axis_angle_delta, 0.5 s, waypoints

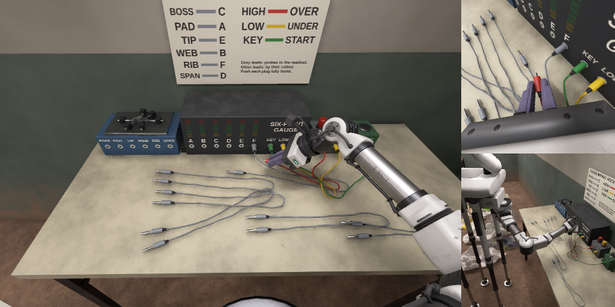R 751 65 875, 7 66 -75, 100 -10 0, 13. Base. Head 20 44. Camera 248 28 1371, 68 24 -69, 34 -94 0

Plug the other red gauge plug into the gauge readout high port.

position: 4.0 -4.9 0.0; rotation: 0.00 -0.01 -1.00 31.4; gripper: 0.0
base: 0.0 0.0 0.0
